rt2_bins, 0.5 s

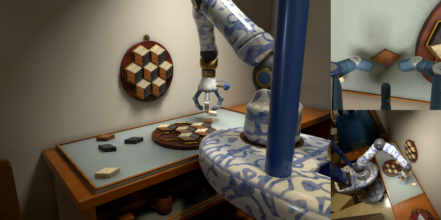R 498 -187 64, 0 2 -100, 29 96 2, 48, tips 0 -32 133, 27 16 133, -27 16 133. Base. Camera -343 622 374, 79 -55 -25, -58 -82 -3

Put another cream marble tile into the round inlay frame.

0 178 59 122 127 129 148 171 128 128 128 128 128 128 128 128 128 128 128 128
